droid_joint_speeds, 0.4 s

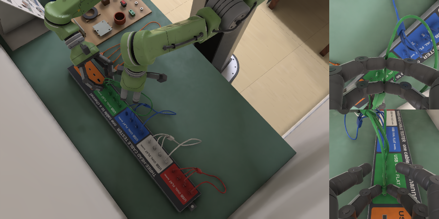R joints 10 8 45 29 91 -102 25, 597 -76 72, 18 83 -52, 98 -21 0, 32, tips 18 -24 147, 18 24 147, -18 10 148, -18 -10 147. L joints -16 12 51 46 137 132 -2, 577 30 128, 5 -10 -99, 87 48 0, 0, tips 18 8 131, 18 -5 131, -18 -6 131, -18 7 131. Torso joints 735. Base. Camera 856 308 980, -32 -17 -93, -61 79 6

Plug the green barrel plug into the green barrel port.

[0.00, 0.03, -0.05, -0.02, -0.01, 0.03, -0.04, 0.74, 0.000, 0.000, 0.000, 0.000, 0.000, 0.000, 0.000, 0.000, 0.000, 0.000, 0.000, 0.000, 0.00, 0.00, 0.00, 0.00, 0.00, 0.00, 0.00, 1.00, 0.000, 0.000, 0.000, 0.000, 0.000, 0.000, 0.000, 0.000, 0.000, 0.000, 0.000, 0.000, 0.000, 0.000, 0.000, 0.000]
